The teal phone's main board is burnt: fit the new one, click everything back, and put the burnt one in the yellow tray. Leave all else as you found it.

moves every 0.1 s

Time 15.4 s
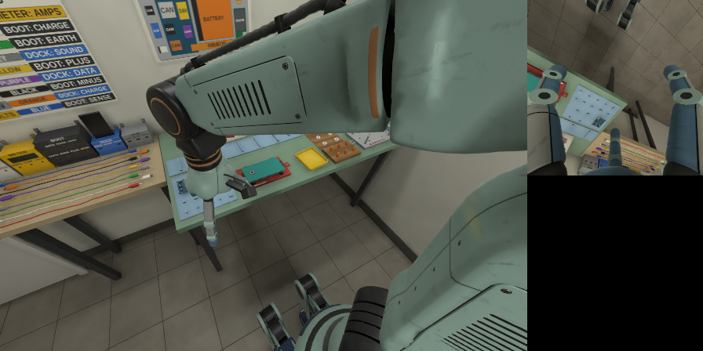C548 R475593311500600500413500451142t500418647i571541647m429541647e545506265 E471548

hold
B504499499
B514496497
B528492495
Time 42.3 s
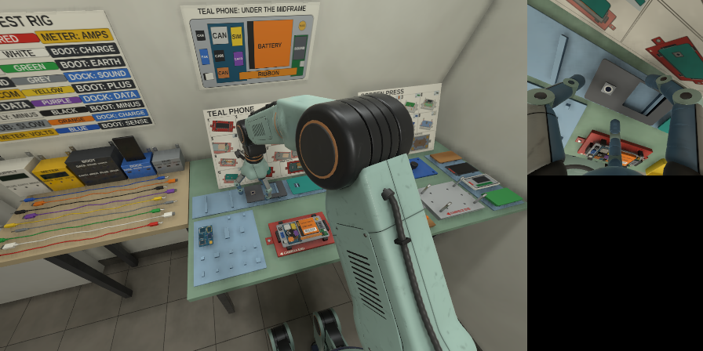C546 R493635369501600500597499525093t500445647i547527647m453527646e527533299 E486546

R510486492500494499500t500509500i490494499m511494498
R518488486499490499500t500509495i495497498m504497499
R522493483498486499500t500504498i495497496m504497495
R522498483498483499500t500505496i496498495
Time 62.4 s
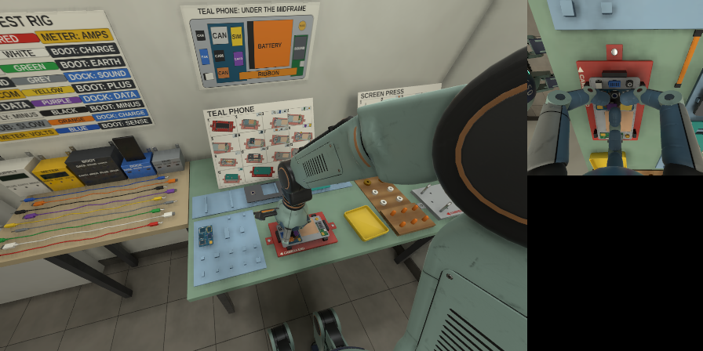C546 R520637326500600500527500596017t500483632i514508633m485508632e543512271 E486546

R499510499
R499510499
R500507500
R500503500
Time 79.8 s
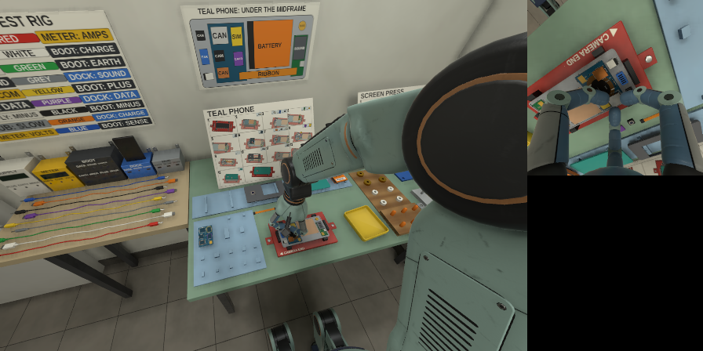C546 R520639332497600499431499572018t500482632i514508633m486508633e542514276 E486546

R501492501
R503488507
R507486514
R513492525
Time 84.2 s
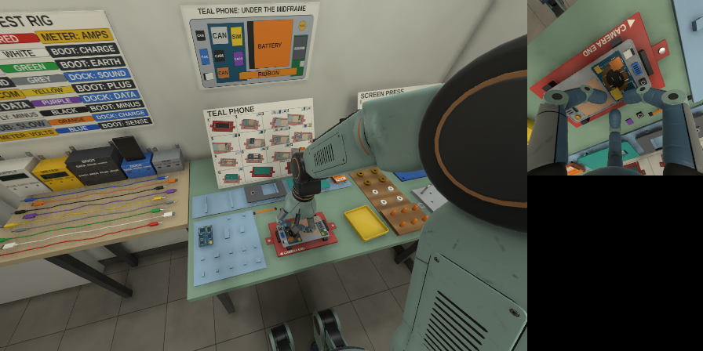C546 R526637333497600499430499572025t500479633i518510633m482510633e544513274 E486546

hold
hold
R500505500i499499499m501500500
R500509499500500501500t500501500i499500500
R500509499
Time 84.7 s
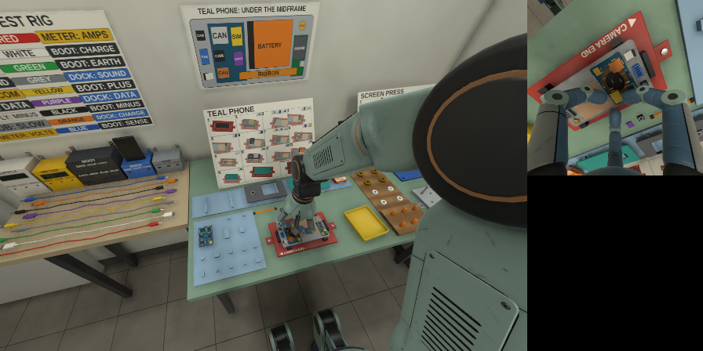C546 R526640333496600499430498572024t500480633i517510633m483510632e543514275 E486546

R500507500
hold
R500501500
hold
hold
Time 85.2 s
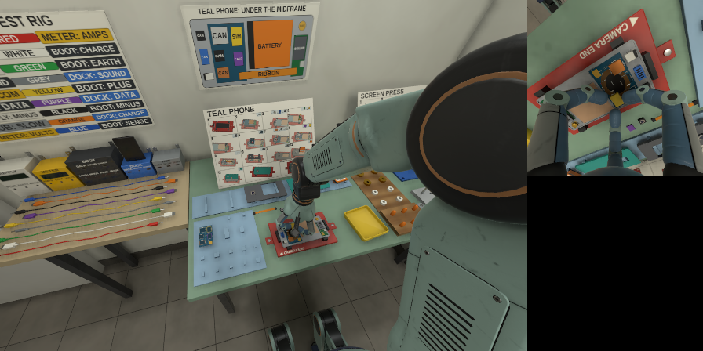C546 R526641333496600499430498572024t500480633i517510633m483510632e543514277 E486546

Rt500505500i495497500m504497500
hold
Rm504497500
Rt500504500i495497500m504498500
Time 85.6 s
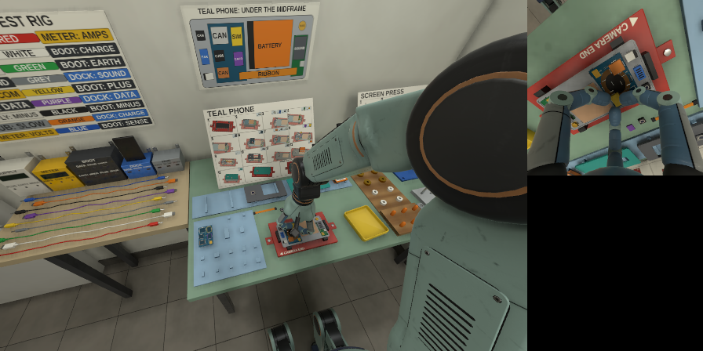C546 R526641333496600499430498572015t500484633i513508633m486508633e543514277 E486546

Rt500499500i499499499m501500500
Rt500503497i494497495m505497496
Rt500506495i490494492m510495493
Rt500507495i489494491m510494492
Ri489494492
Rm511494492
hold
Ri488493491
Rt500508495
hold
Rm512494492
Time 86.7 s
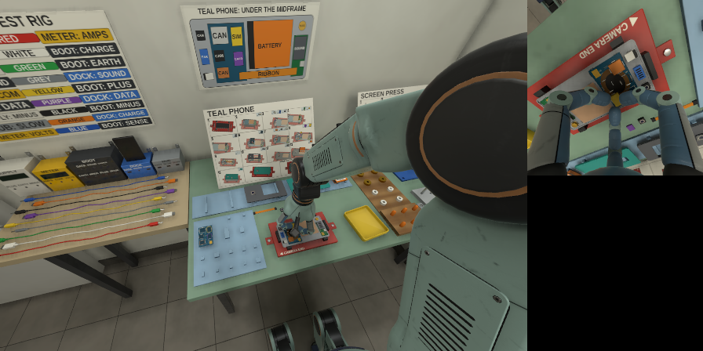C546 R526641333496600499430498572015t500485632i513508633m486508633e543514277 E486546

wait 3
R500499500
R500498500
R500497500
R500498500
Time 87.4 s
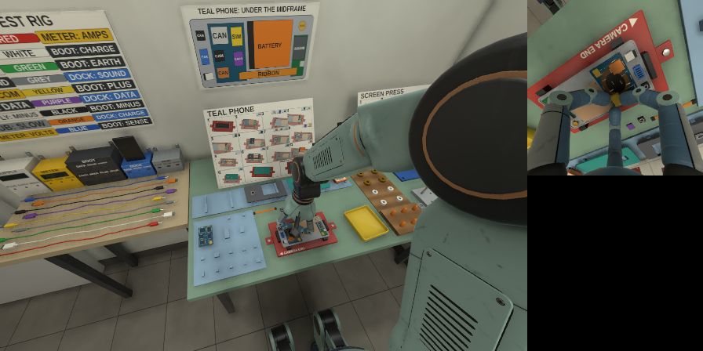C546 R526640333496600499430498572015t500485632i513508633m486507633e543514276 E486546

R500498500
R500497500
R500494500
R500492501
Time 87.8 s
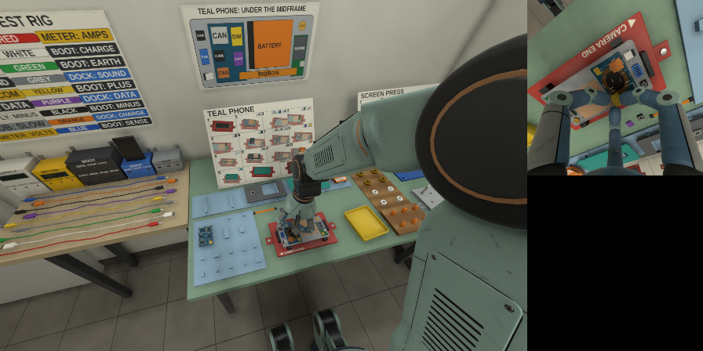C546 R526638333496600499430498572015t500485632i513508633m486507633e544514275 E486546

R504489507
R509487515
R516491527
R522498536
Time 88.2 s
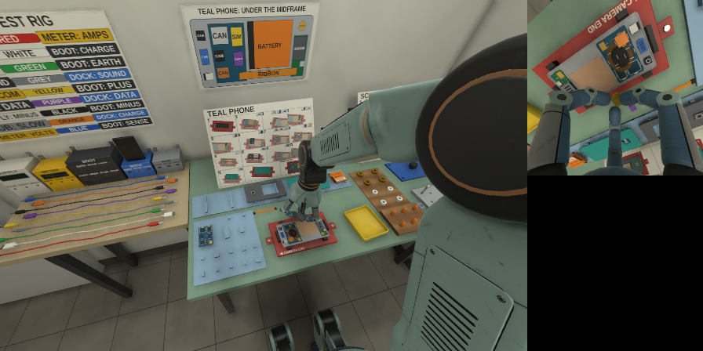C546 R531634342496600499430498572015t500485632i513508633m486507633e545514276 E486546

R524503541
R524506540
R519515531
R513524521
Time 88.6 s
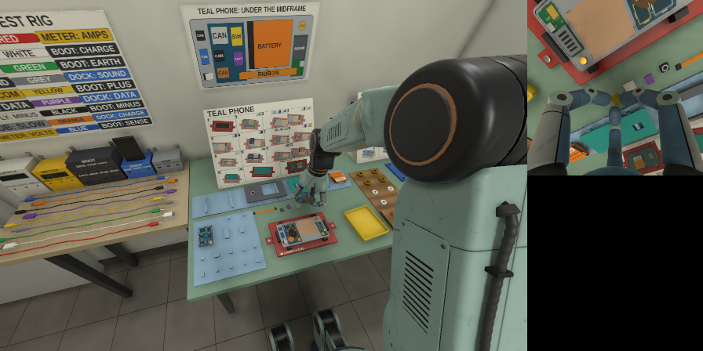C546 R540639357496600498430498572015t500485632i513508633m486507633e546521289 E486546

R506524511
R502518503
R500512500
R500507500
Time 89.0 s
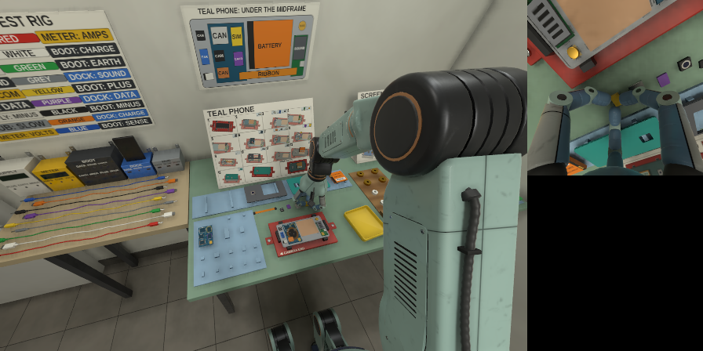C546 R541646359496600499430498572015t500485632i513508633m486507633e546525295 E486546

R500503500
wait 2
Rt500504498i493496496m506497496
Rt500500501i499500500m501500500
Rt500498500i502501500m498501500
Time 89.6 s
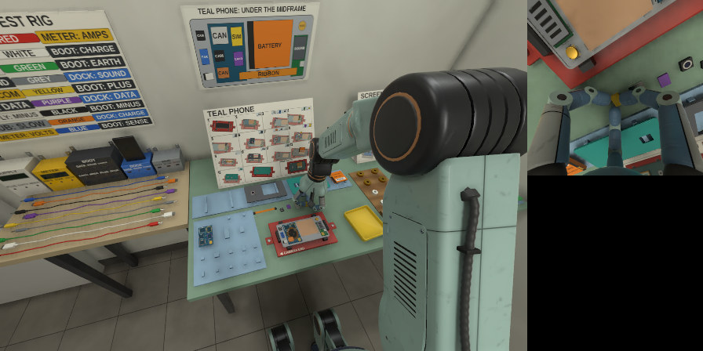C546 R541646359496600499430498572015t500484633i513508633m486508633e546525295 E486546

Rt500495500i504502500m496502500
hold
Rt500498500i503502500
hold
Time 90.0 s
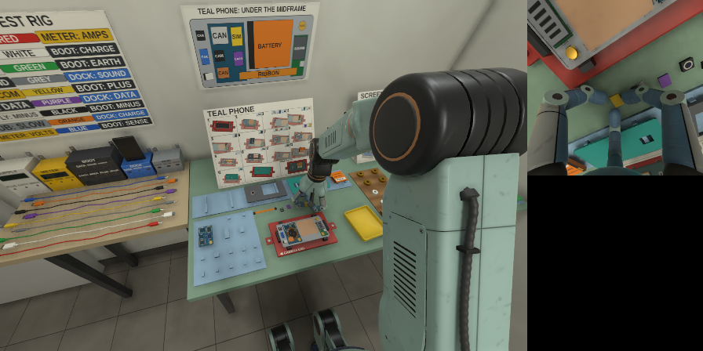C546 R541646359496600499430498572023t500480633i517510633m483509633e546525295 E486546

hold
R500498500
R500495500
R500488499500502500500
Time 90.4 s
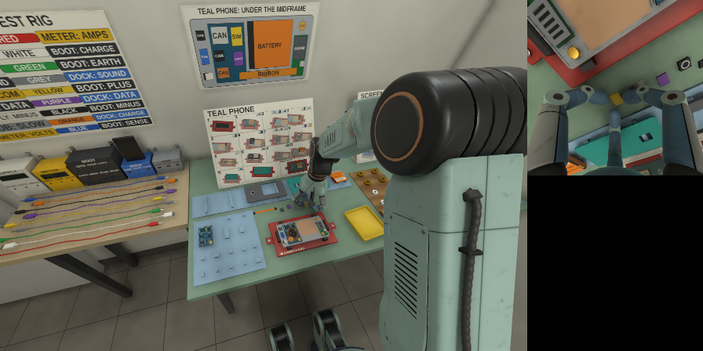C546 R541645358496600499431498572023t500481633i517510633m483510633e546525295 E486546

R499479498500505500500
R497476494500509499500
R494479490500514499500
R492484486499517499500i500500499
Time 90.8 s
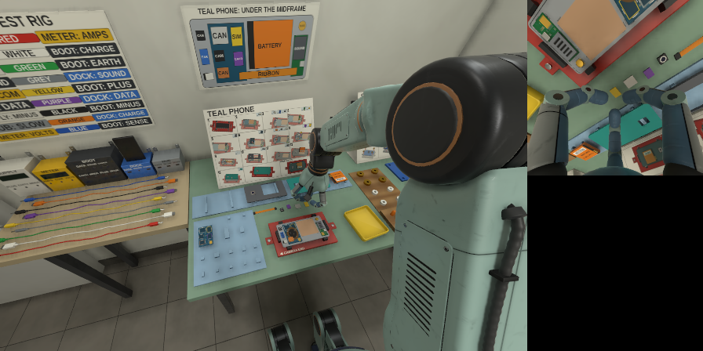C546 R539635355497600500444498583023t500481633i517510633m483510633e546520288 E486546

R491490483499517499500
R490494482500517499500
R489497480500518499500
R489499480500517500500
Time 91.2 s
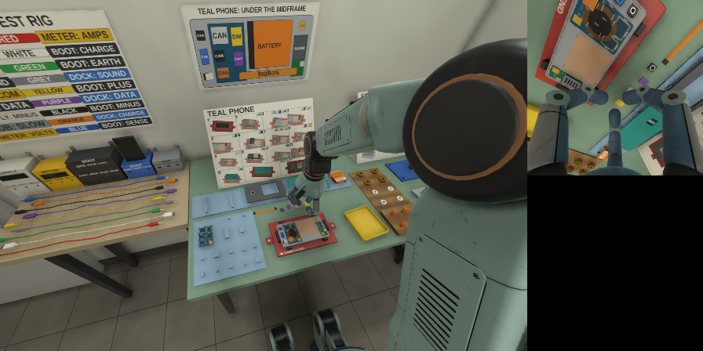C546 R535633347499600500468499595023t500481633i517510632m483510633e545516281 E486546

R490500481500517500500
R490500481499517499500
R490500481499518499500
R489500481500518499500
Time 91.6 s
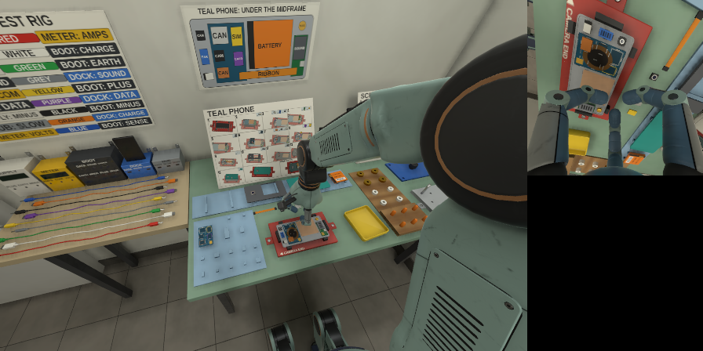C546 R531633339500600500491500600023t500481633i517510632m483510633e545514275 E486546

R490500480500517499500
R489500480500517499500
R488500478500517499500
R487501476500515500500
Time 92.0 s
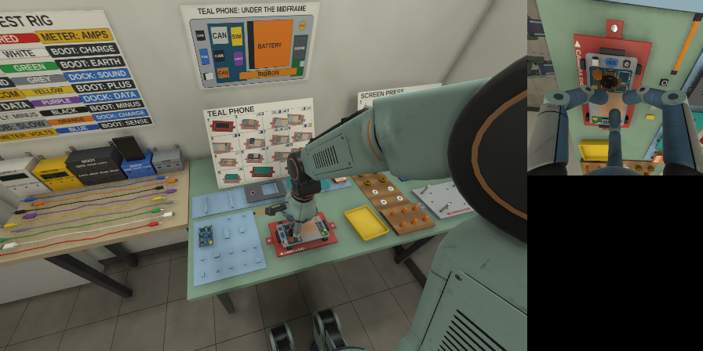C546 R525633329502600501520499598023t500481633i517510632m483510633e544511269 E486546

R486503474499510500500
R489506478499505500500
R494510488
R498509496
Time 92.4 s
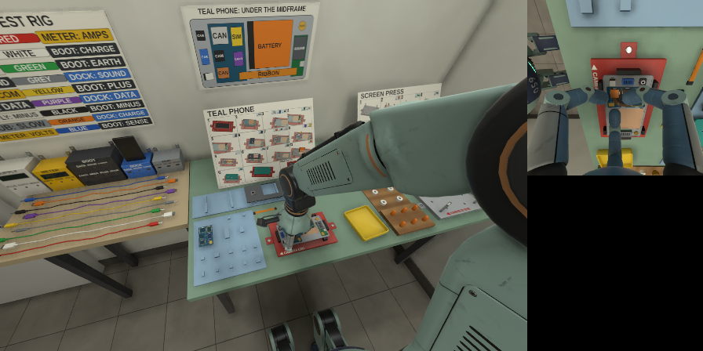C546 R521636321502600500527499596023t500481633i517510632m483510633e544510267 E486546

R500505499
R500501500
hold
hold
hold
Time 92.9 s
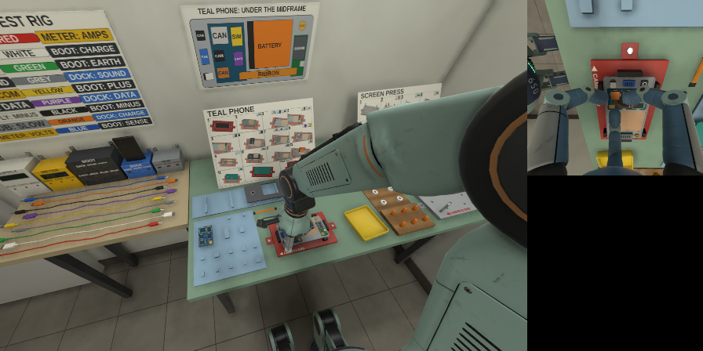C546 R521637321501600500527500596023t500481633i517510632m483510633e544511267 E486546

R500505500t500501499i498499499m503499499
R499510500t500505497i493496496m507496495
R499510501t500502499i498498499m503499498
R500507500t500506497i493496496m507496495
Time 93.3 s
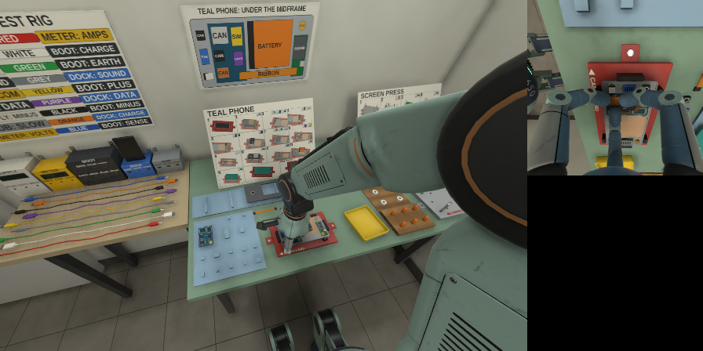C546 R521640321501600500527500596015t500484631i513507630m487507630e543512270 E486546

R501503500501500500500t500500501i500500501m500500501
Rt500498502i502502503m497502503
R500500500
Ri503502502
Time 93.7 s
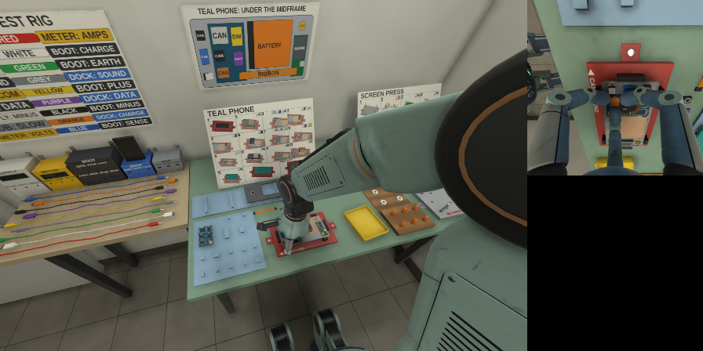C546 R521641321501600501527499596018t500483632i514509633m485508632e543512270 E486546

Rt500505501i496498501m503498501
Rt500505500i496497500
Rt500505500i496497500
Rt500500499i495497499m501500499
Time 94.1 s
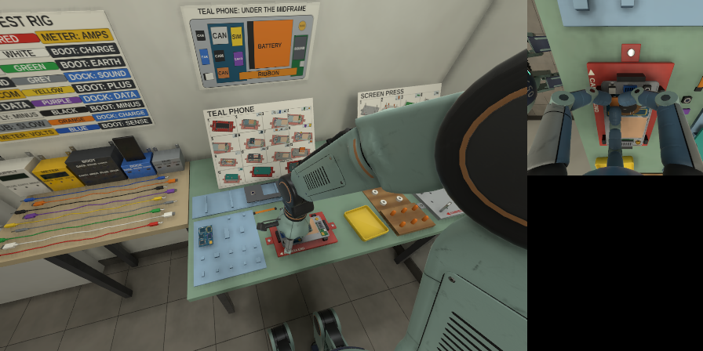C546 R521641321501600501527499596013t500485634i512507633m487508633e543512270 E486546

Rt500502498i497498498m503498498
Rt500506495i493496494m508495494
Rt500508495i491495493m510494493
hold
hold
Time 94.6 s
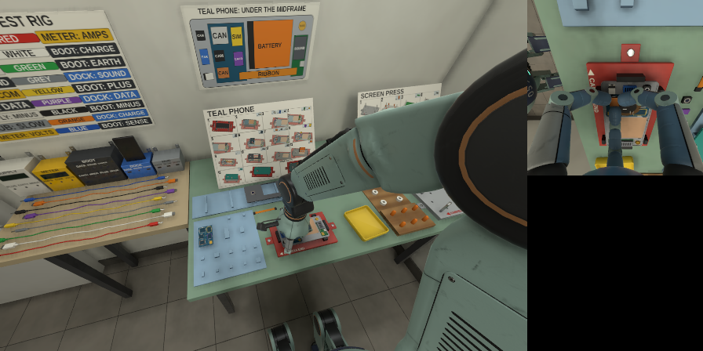C546 R521641321502600501527499596013t500485633i511506633m487508633e543512270 E486546

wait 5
R500499500
hold
R500498500t500508495i490494492m511494492
R500498500i491495493m510494493
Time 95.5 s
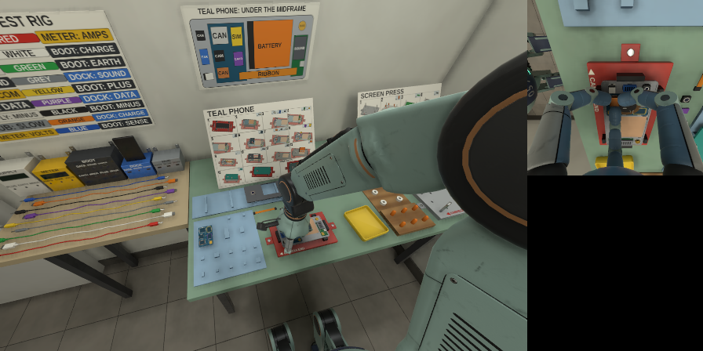C546 R521640321501600501527499596013t500485633i511506633m487508633e543512270 E486546

R500497500
R500497500
R500497500
R500496500
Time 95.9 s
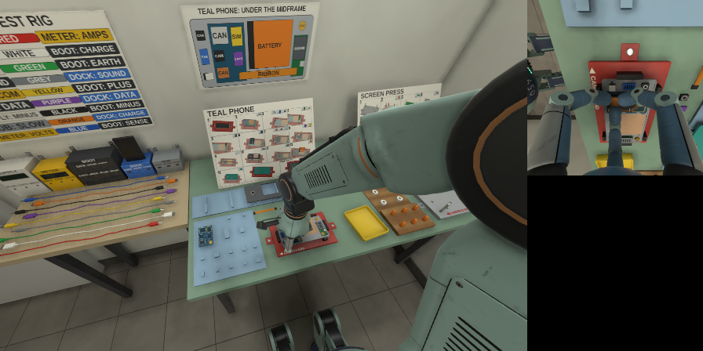C546 R521639321501600501527499596013t500485633i511507633m487508633e543511269 E486546

R500495500
R500495500
hold
hold
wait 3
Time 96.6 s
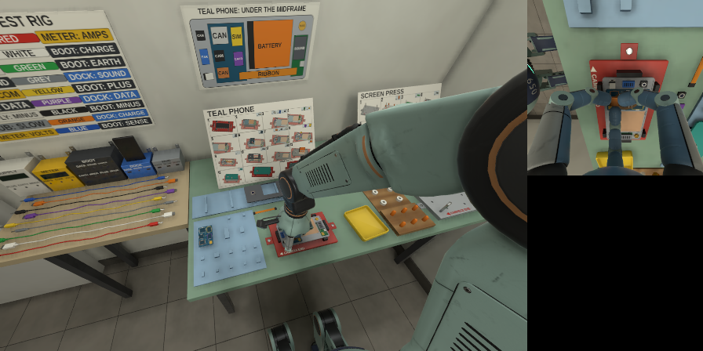C546 R521637321501600501527499596013t500485633i511507633m487508633e544511267 E486546

R501495501
R503490504
R510492514
R517496525
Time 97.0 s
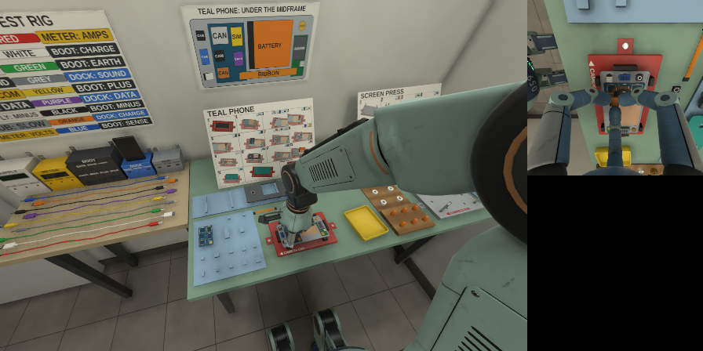C546 R523634324501600501527499596013t500485633i511507633m487508633e545510267 E486546

R524499535
R528500540
R529500542500501499500i490494492m510493492
R530501542t500509494i489494491m512492491
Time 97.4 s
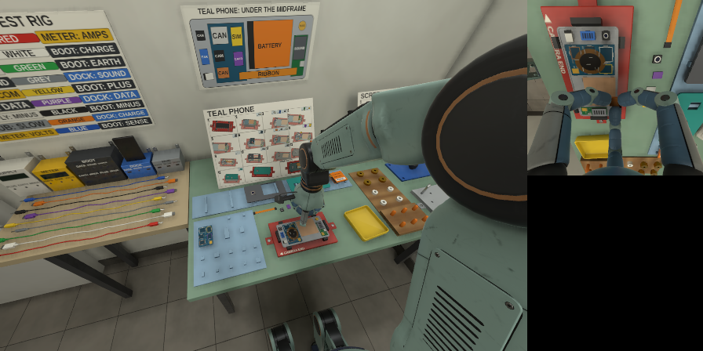C546 R535634341501600500527500596013t500485633i511507633m487508633e545514276 E486546

R530502543t500510493i487493490m513492490
R528505540i487493489
R522515531
R514524520
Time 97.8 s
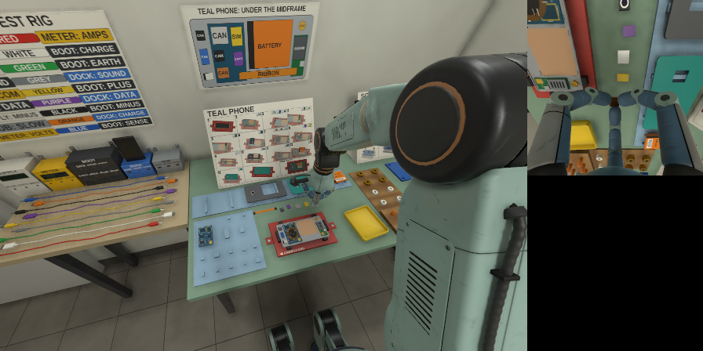C546 R546637357502600500528500596013t500485633i511507633m487508633e547521289 E486546

R507523510
R502518503t500509494i489494491m512492491
R500512500t500508495i490494492m510493492
R500508499i490495493m510493493
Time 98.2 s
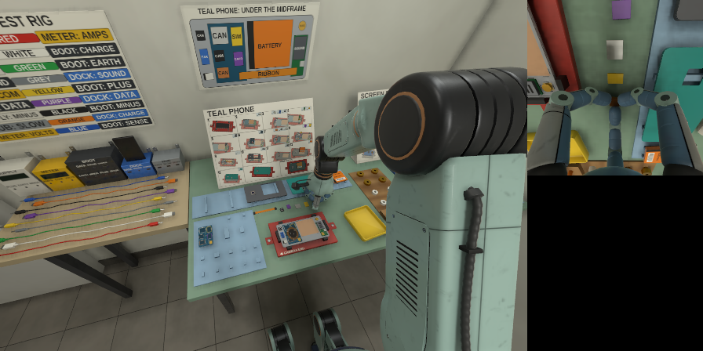C546 R548645360502600500527499596013t500485633i511507633m487508633e547525295 E486546

hold
R500501500
Ri489494492m511493492
Rt500510494i488493490m512492490
Rt500508496i490495493m510493493
Rt500503499i497498498m504498498
Rt500499500i501501500m499500500
Rt500496500i503502500m497502500
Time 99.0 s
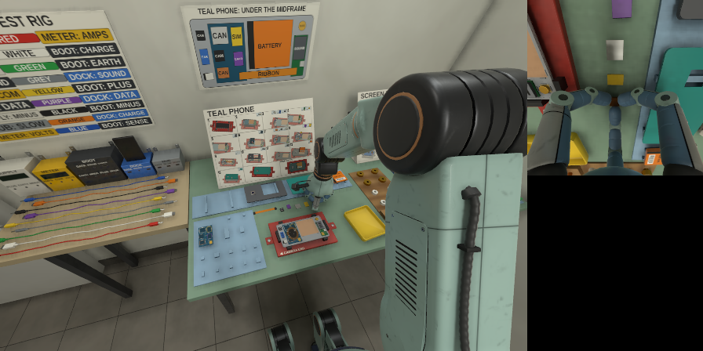C546 R548646360502600501527499596013t500485633i511507633m487508633e547525296 E486546

hold
Ri504502500
Rt500499500m499500500
hold
hold
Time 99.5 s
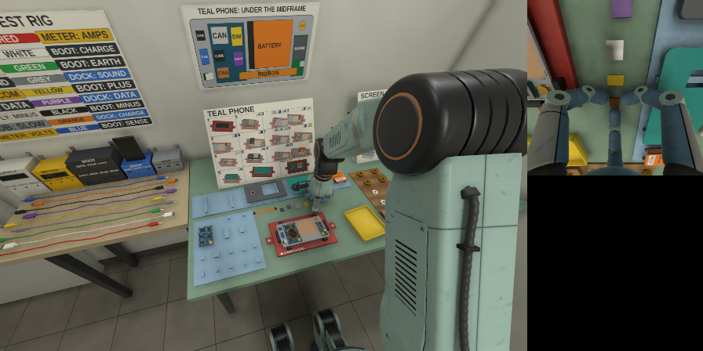C546 R548646360502600501527499596020t500482633i515509633m484509633e547525296 E486546

R500497500t500501500
R500492500m501500500
R499485499500499500500
R497479496500497500500
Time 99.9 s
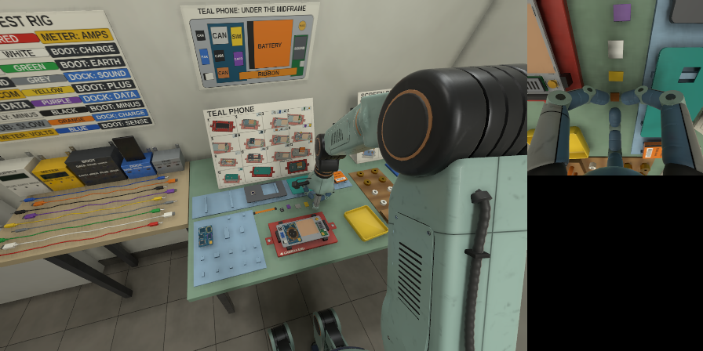C546 R548641360502600501526499596020t500482633i516509633m484509633e547524294 E486546

R492476488500492501500
R487478480499487501500
R483485473499484500500
R480494469499483500500
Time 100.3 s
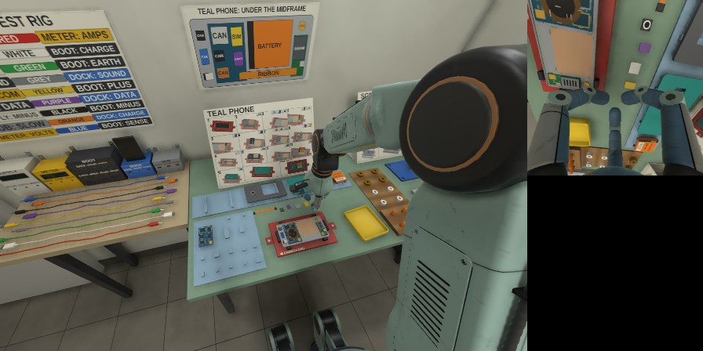C546 R542634350502600501506499600020t500482633i516509633m485509633e546518284 E486546

R479498467499483501500
R479500467499484501500
R478500467500484501500
R478500466500485501500
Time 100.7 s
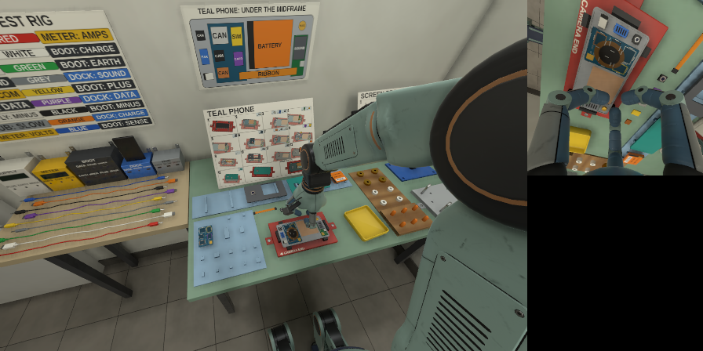C546 R533634337501600501484499599020t500482633i516509633m485509633e545513273 E486546

R480502469499491501500
R484505475499496500500
R490509485499498500500
R496510495
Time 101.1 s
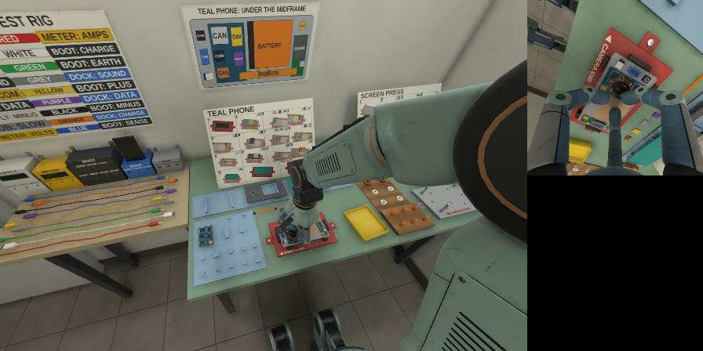C546 R527636326501600500475500597020t500482633i516509633m485509633e545511269 E486546

R499507499
hold
hold
hold
hold
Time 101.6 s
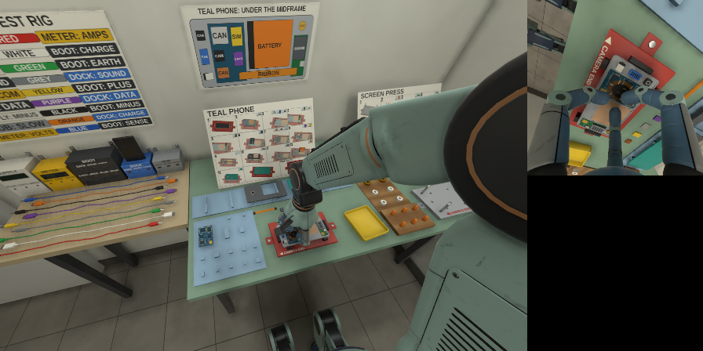C546 R526638326500600500475500597020t500482633i516509633m485509633e544511270 E486546

R500505500
R500510500
R500510500
R501507500
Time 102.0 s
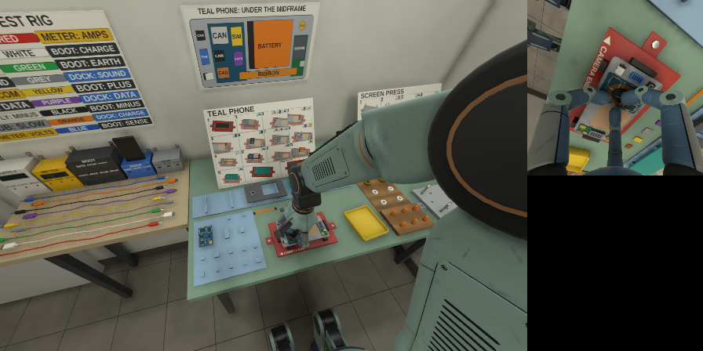C546 R526641326500600500475500597020t500482633i516509633m485509633e544512272 E486546

R501504500
Rt500500499m500500499
R500501499
hold
Rt500505500i496498501m504498500
hold
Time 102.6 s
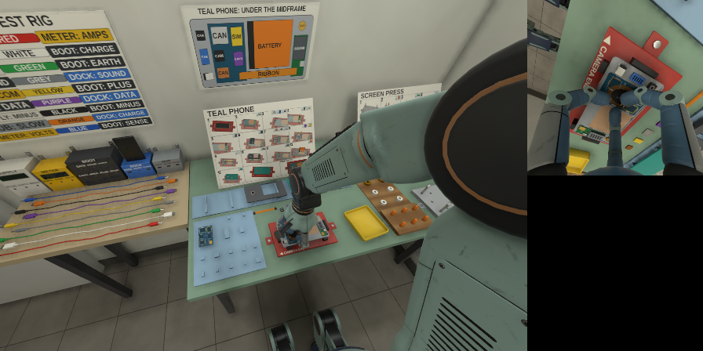C546 R526641326500600500475500597016t500485632i514508632m486508632e543513273 E486546

R500502500m504498500
Rt500504500i496497500m504497500
R500501499500500500500t500500499i499499500m502499499
Rt500503497i496498497m505497496
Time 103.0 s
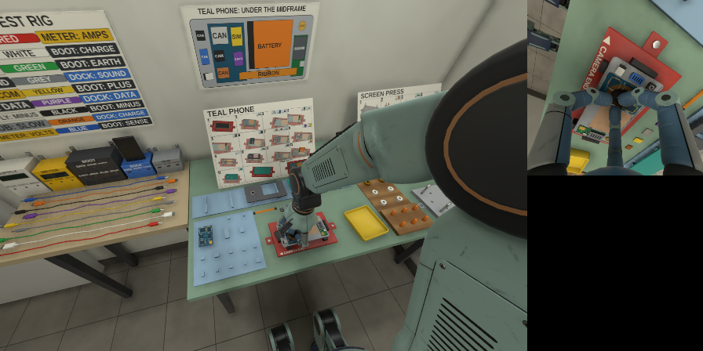C546 R526641326500600500475500597012t500487633i512507633m487507633e543513273 E486546

Rt500506495i492496494m508495493
Ri491495494m510495493
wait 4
R500500500
R500499500
hold
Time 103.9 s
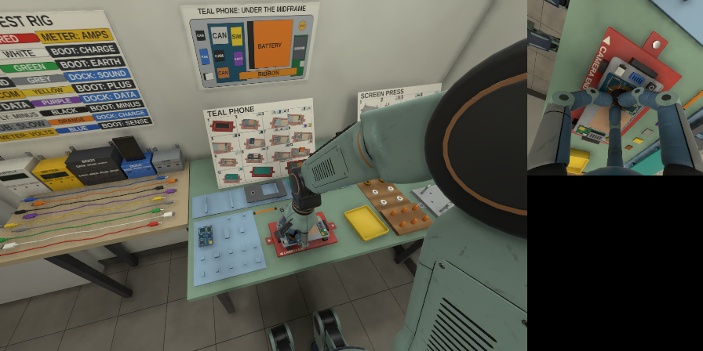C546 R526641326500600500475500597012t500487632i512507632m487507633e543513273 E486546

R500498500
hold
R500498500
R500497500
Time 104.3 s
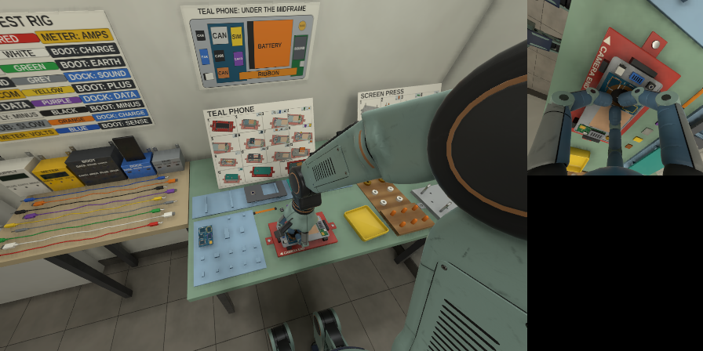C546 R526641326500600500475500597012t500487632i512507633m487507633e544512272 E486546

R500496500
R500494500
R499490501
R491487505
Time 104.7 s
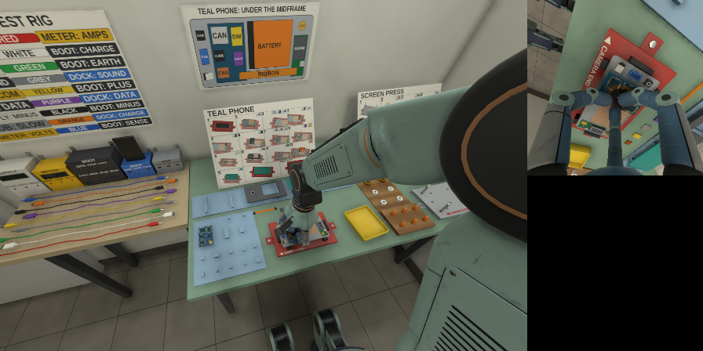C546 R526638326500600500475500597012t500487632i512507633m487507633e544512270 E486546

R480487510
R466492517
R456498522
R451501525
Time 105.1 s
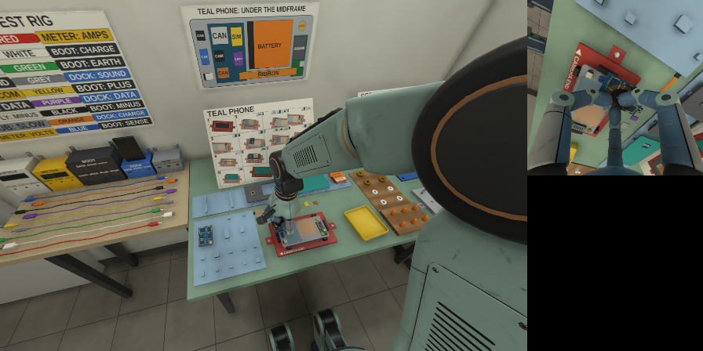C546 R513634333500600500475500597012t500487632i512507633m487507633e540514274 E486546

R450501525
R451500525
R452500525
R450501525
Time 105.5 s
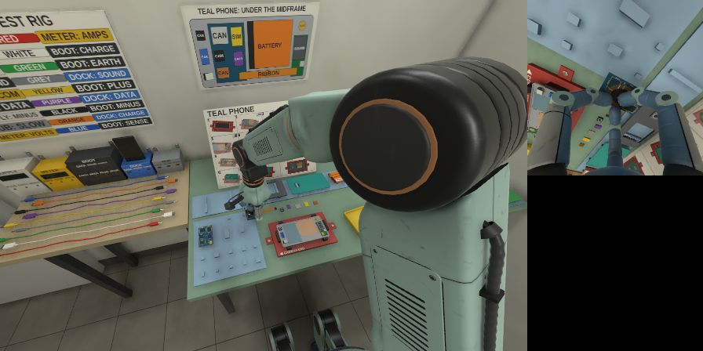C546 R493634342501600500475501597012t500487632i512507633m487507633e530521285 E486546

R450501525
R451500525
R452502524
R459510521
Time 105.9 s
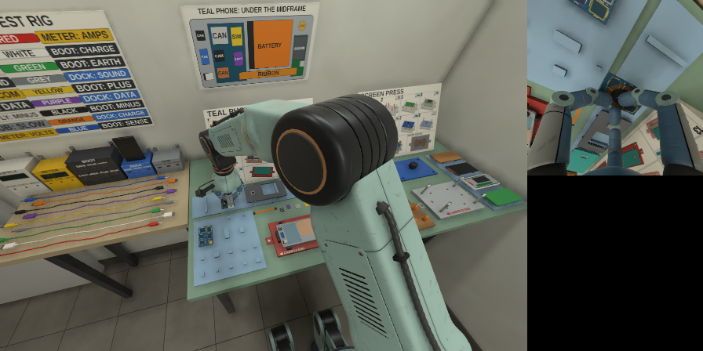C546 R469634354501600499475501597012t500487632i512507633m488507633e517533294 E486546

R469518516
R482521509
R493521504
R499515501
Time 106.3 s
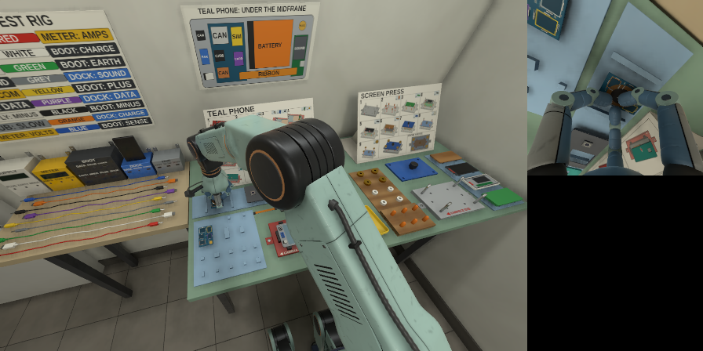C546 R460643359500600500475501597012t500487632i512507633m488507633e510543300 E486546

R501508500
R501504500
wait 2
Rt500505497i493496495m507496495
Rt500502499i497499498m502499498
Rt500499500i501500500m499501500
Rt500496500i503502500m497502500
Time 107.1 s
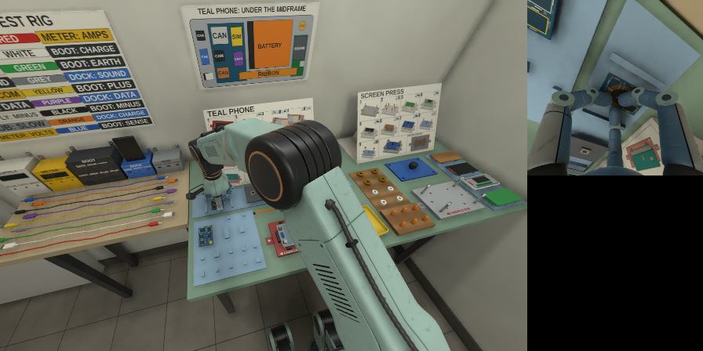C546 R460645359500600500475500597012t500487632i512507632m487507633e510543300 E486546

hold
hold
R500500500i503502501m498501501
R499497500m498501501
